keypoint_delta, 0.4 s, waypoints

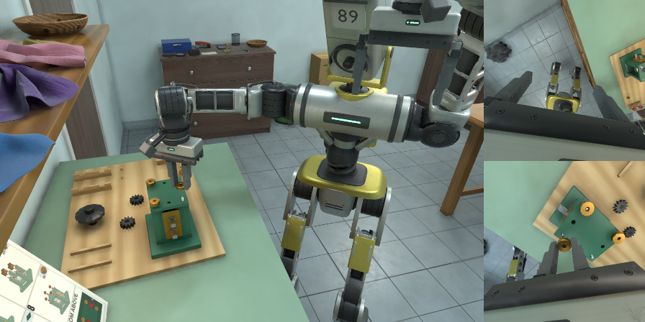R -149 465 675, 0 100 1, -94 0 33, 24. L 247 181 521, 0 100 0, -91 0 40, 110. Base. Camera 1486, 0 51 86, 100 0 0

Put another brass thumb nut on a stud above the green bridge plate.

R501514497476500508520500488 L500500501 B500500500
